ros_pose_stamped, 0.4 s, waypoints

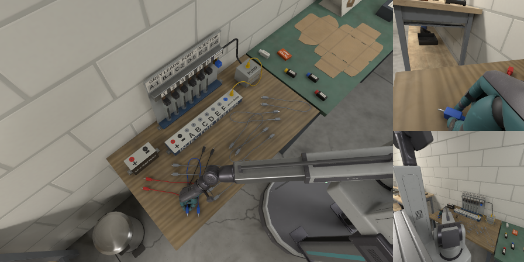R 351 734 797, -43 23 -87, 46 89 1, 0, tips 16 41 122, 15 65 122, 6 35 83, -8 30 72, -17 31 63. Base. Camera 199 753 1949, 38 -20 -90, -50 -87 -2
pose: {position: {x: 0.3514, y: 0.7337, z: 0.7967}, orientation: {x: -0.226, y: -0.941, z: -0.063, w: 0.245}}
gripper: {position: 0.0000}
thumb: {thumb_x: 0.0163, thumb_y: 0.0407, thumb_z: 0.1218}
index: {index_x: 0.0154, index_y: 0.0653, index_z: 0.1224}
middle: {middle_x: 0.0061, middle_y: 0.0347, middle_z: 0.0826}
ring: {ring_x: -0.0082, ring_y: 0.0298, ring_z: 0.0721}
little: {little_x: -0.0171, little_y: 0.0311, little_z: 0.0634}
base: {forward: 0.0000, left: 0.0000, turn_left: 0.000}

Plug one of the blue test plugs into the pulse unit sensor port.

pose: {position: {x: 0.3529, y: 0.7339, z: 0.8300}, orientation: {x: -0.224, y: -0.941, z: -0.072, w: 0.243}}
gripper: {position: 0.0004}
thumb: {thumb_x: 0.0165, thumb_y: 0.0506, thumb_z: 0.1181}
index: {index_x: 0.0168, index_y: 0.0565, index_z: 0.1208}
middle: {middle_x: 0.0071, middle_y: 0.0336, middle_z: 0.0782}
ring: {ring_x: -0.0082, ring_y: 0.0283, ring_z: 0.0665}
little: {little_x: -0.0164, little_y: 0.0312, little_z: 0.0582}
